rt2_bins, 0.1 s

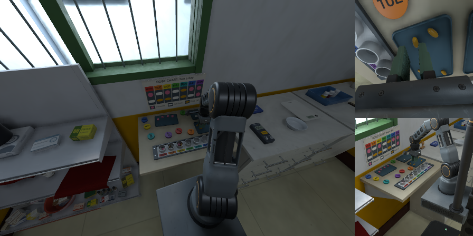R 453 -164 54, -1 1 -100, 98 -22 -1, 18. Base. Camera 16 142 649, 66 -21 -72, -30 -95 0

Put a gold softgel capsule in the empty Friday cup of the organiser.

0 128 128 128 128 128 128 204 128 128 128
